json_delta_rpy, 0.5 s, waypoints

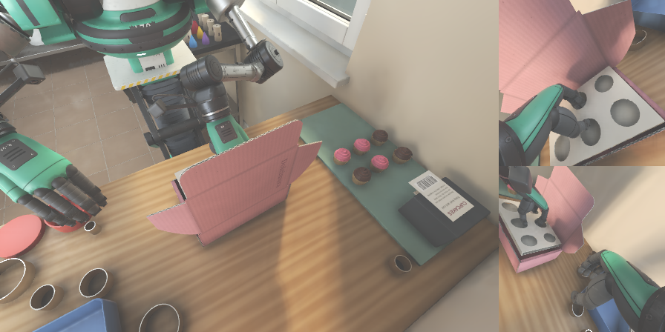R 508 -222 1050, 11 6 -99, 84 53 13, 40, tips 15 19 124, 21 74 126, 4 74 125, -13 75 122, -28 77 109. L 523 36 961, -1 1 -100, -100 -4 1, 20, tips 15 -32 124, 24 -66 125, 6 -70 125, -10 -43 55, -22 -42 51. Base. Camera 807 -61 1397, -52 28 -81, 48 88 0

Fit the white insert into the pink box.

{"right": {"position": {"x": 0.1, "y": -0.4, "z": -0.2}, "thumb": {"thumb_x": 0.1, "thumb_y": 0.5, "thumb_z": -0.1}, "index": {"index_x": 0.5, "index_y": -0.8, "index_z": -0.7}, "middle": {"middle_x": 0.0, "middle_y": -0.2, "middle_z": 0.1}, "ring": {"ring_x": 0.0, "ring_y": -0.2, "ring_z": 0.0}, "little": {"little_x": 0.1, "little_y": 0.0, "little_z": 0.0}}, "left": {"position": {"x": 6.7, "y": 2.7, "z": -36.1}, "rotation": {"roll": -1.0, "pitch": -0.4, "yaw": -0.5}, "grip": 0.06, "thumb": {"thumb_x": 0.4, "thumb_y": -7.2, "thumb_z": -2.0}, "index": {"index_x": -0.4, "index_y": 4.6, "index_z": -1.0}, "middle": {"middle_x": -0.2, "middle_y": 2.4, "middle_z": -0.5}, "ring": {"ring_x": -0.1, "ring_y": -0.3, "ring_z": -0.2}, "little": {"little_x": 0.4, "little_y": 0.0, "little_z": 0.0}}, "base": {"forward": 0.1, "left": 0.0, "turn_left": 0.0}}
